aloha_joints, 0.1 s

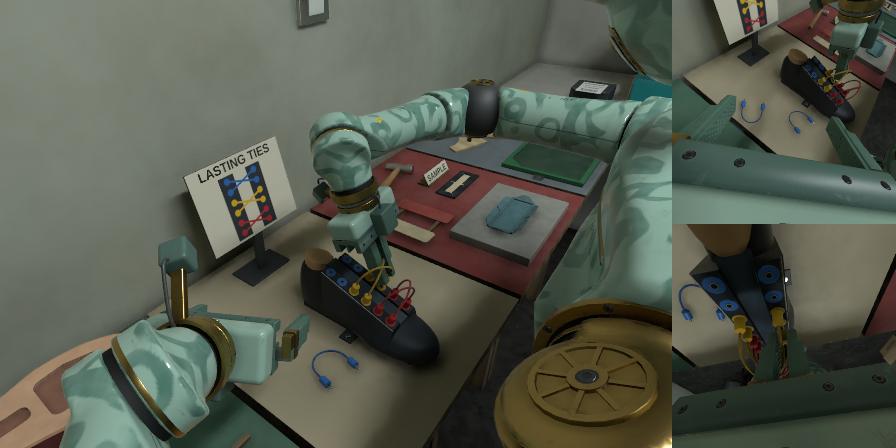R joints 100 11 -86 93 -119 125 34, 418 -11 108, -32 -8 -94, 10 -99 6, 10. L joints 74 93 -63 135 -75 40 -41, 435 230 190, 43 -73 -54, -86 -51 0, 110. Torso joints 230. Base. Camera 127 432 549, 55 -63 -55, -77 -64 -3
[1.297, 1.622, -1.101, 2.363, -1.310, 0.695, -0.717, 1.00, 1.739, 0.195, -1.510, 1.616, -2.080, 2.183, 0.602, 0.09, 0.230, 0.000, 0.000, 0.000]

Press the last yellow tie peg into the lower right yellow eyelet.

[1.297, 1.623, -1.101, 2.364, -1.310, 0.695, -0.717, 1.00, 1.714, 0.212, -1.478, 1.594, -2.048, 2.183, 0.610, 0.00, 0.230, 0.000, 0.000, 0.000]
